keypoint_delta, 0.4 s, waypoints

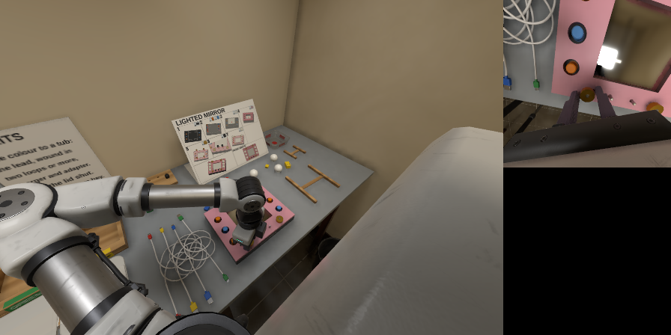R -6 524 260, 0 100 0, 42 0 91, 31. Base. Head -38 40. Camera 574, 0 65 76, 100 0 0

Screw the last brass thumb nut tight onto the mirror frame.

R500500500510501511490501488 B500500500
